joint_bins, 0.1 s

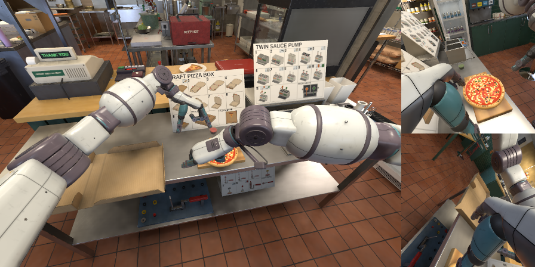R joints 84 62 -76 131 70 -47 -29, 553 -101 125, 40 2 -92, -1 100 2, 86, tips 22 -14 152, 22 130 153, 8 55 93. L joints 89 12 -64 60 103 -84 -41, 754 -104 125, -37 -3 -93, -1 100 -2, 85, tips 21 14 152, 22 -130 153, 9 -54 93. Torso joints 498. Base. Head -11 42. Camera 187 -17 611, 72 -15 -67, -20 -98 0

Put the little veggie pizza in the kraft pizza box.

128 128 128 128 128 128 128 183 128 128 128 128 128 128 128 128 128 128 128 128 128 128 128 128 183 128 128 128 128 128 128 128 128 128 128 131 118 128 128 128
